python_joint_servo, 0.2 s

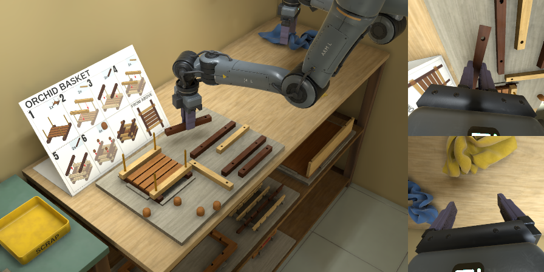R joints -11 -2 20 114 8 -103 -28, 336 -375 174, 0 0 -100, 0 100 0, 94. L joints 12 -4 -11 73 19 -86 46, 494 167 83, 0 0 -100, -80 60 0, 17. Torso joints 629. Base. Camera -20 1189 958, 32 -71 -63, -91 -41 0
right.servo_j([-0.199, -0.040, 0.349, 1.991, 0.142, -1.793, -0.488])
right.gripper.move(0.094)
left.servo_j([0.215, -0.071, -0.195, 1.274, 0.332, -1.492, 0.805])
left.gripper.move(0.017)
torso.move(0.629)
base.move(0.000, 0.000, 0.000)

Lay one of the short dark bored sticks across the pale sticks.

right.servo_j([-0.199, -0.039, 0.347, 1.991, 0.142, -1.793, -0.487])
left.servo_j([0.198, -0.044, -0.164, 1.336, 0.251, -1.535, 0.698])
left.gripper.move(0.000)
